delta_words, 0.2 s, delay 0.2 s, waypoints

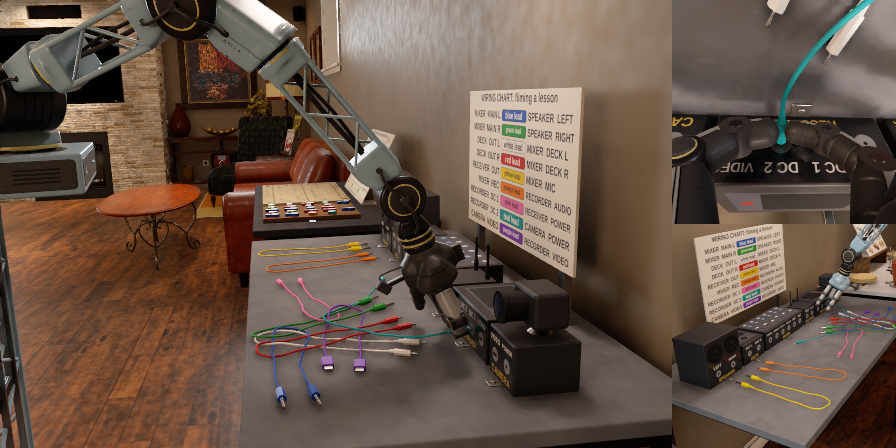R 206 426 1083, 37 92 9, -13 -5 99, 4, tips 0 -16 158, 30 126 155, 0 11 161, -30 126 155. Camera 469, -1 20 98, 100 3 0

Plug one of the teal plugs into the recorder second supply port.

R left 7 down 2 near 1 open 7t500497500i500499501m500505500r500499501
